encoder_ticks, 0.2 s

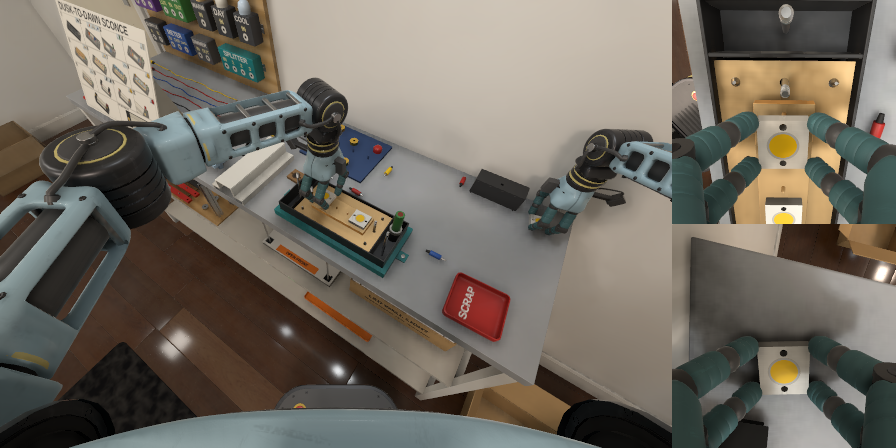R joints 88 58 -115 57 -76 67 18, 519 -502 814, 0 0 -100, -93 37 0, 33, tips 19 -25 131, 19 24 131, -19 25 131, -19 -24 130. L joints 85 9 -94 62 -92 84 19, 546 25 881, -1 0 -100, 82 -57 -1, 32, tips 18 23 131, 19 -25 131, -19 -25 131, -19 24 131. Torso joints 676. Base. Head 0 55. Camera 125 -1 1365, 57 0 -82, 0 -100 0
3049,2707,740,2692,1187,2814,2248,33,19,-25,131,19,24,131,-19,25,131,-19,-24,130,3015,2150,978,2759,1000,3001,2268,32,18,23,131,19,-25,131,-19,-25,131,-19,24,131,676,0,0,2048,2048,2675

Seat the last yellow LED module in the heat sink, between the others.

3044,2703,740,2686,1190,2810,2247,17,19,-20,130,19,17,129,-19,17,129,-19,-17,129,3014,2147,977,2753,1000,3000,2265,17,18,19,130,19,-17,129,-19,-17,129,-19,17,129,676,0,0,2048,2049,2674
